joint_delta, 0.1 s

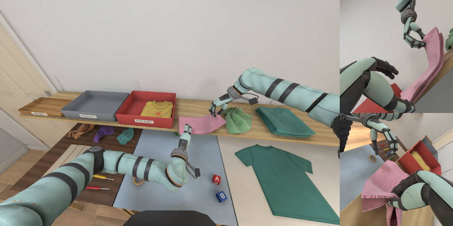R joints 76 65 -70 80 146 -84 -36, 508 -237 416, -1 -7 -100, 7 100 -7, 1, tips 12 35 105, 17 48 105, 4 49 105. L joints 54 18 -84 112 -6 -106 124, 422 -84 365, 79 -22 -57, -55 16 -82, 62, tips 12 -2 105, 18 -77 105, 3 -77 105. Torso joints 412. Base. Head 0 40. Camera 82 -2 793, 76 0 -65, 0 -100 0

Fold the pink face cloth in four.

R539480479501482478552499t505529485i500481491m500491496 L487484492487473482509501t500501500i500499500m500499500 B500500500 E500500
